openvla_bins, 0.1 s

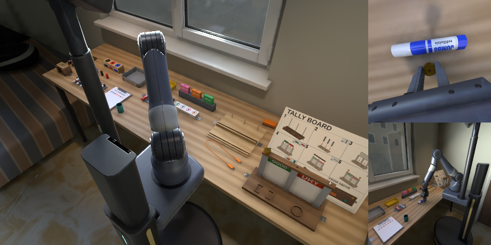R -121 17 1375, 3 71 71, 86 33 -38, 26. Base. Camera 1792, -4 -71 -71

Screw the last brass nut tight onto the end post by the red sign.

131 121 117 128 134 134 3 128 128 128
